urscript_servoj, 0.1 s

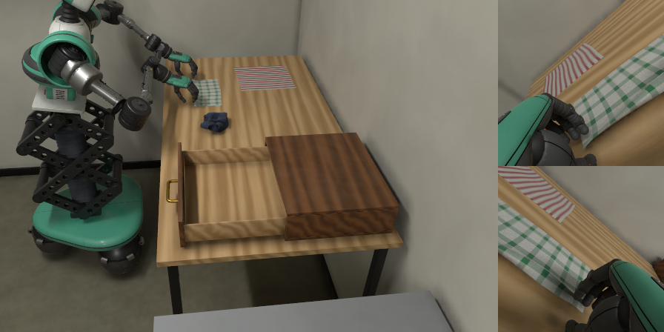R joints 64 33 -76 122 10 -93 81, 493 -33 27, 24 -2 -97, 97 -7 24, 26, tips 15 26 125, 21 68 126, 4 67 125, -12 68 121, -28 70 110. L joints 77 68 -86 129 22 -60 74, 514 182 29, 24 -1 -97, -97 9 -24, 26, tips 15 -26 124, 21 -67 125, 4 -68 125, -13 -68 121, -28 -70 110. Torso joints 191. Base. Camera 362 -1811 967, 18 79 -59, 98 -21 2
servoj([1.1253, 0.5820, -1.3324, 2.1306, 0.1668, -1.6266, 1.4139]) # right
rq_move(186) # right
set_thumb([0.015, 0.026, 0.125]) # right
set_index([0.021, 0.068, 0.126]) # right
set_middle([0.004, 0.067, 0.125]) # right
set_ring([-0.012, 0.068, 0.121]) # right
set_little([-0.028, 0.070, 0.110]) # right
servoj([1.3425, 1.1825, -1.4971, 2.2488, 0.3846, -1.0435, 1.2956]) # left
rq_move(185) # left
set_thumb([0.015, -0.026, 0.124]) # left
set_index([0.021, -0.067, 0.125]) # left
set_middle([0.004, -0.068, 0.125]) # left
set_ring([-0.013, -0.068, 0.121]) # left
set_little([-0.028, -0.070, 0.110]) # left
set_torso([0.191])
set_base([0.000, 0.000, 0.0000])

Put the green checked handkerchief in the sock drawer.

servoj([1.1616, 0.5970, -1.2522, 2.1491, 0.3783, -1.6335, 1.3112]) # right
rq_move(168) # right
set_thumb([0.015, 0.022, 0.125]) # right
set_index([0.021, 0.072, 0.126]) # right
set_middle([0.004, 0.071, 0.125]) # right
set_ring([-0.012, 0.072, 0.121]) # right
set_little([-0.028, 0.074, 0.109]) # right
servoj([1.4295, 1.1980, -1.4678, 2.2355, 0.6867, -1.0505, 1.0759]) # left
rq_move(165) # left
set_thumb([0.015, -0.021, 0.124]) # left
set_index([0.021, -0.072, 0.125]) # left
set_middle([0.004, -0.073, 0.125]) # left
set_ring([-0.013, -0.073, 0.121]) # left
set_little([-0.028, -0.075, 0.110]) # left
set_base([0.000, 0.000, 0.0001])
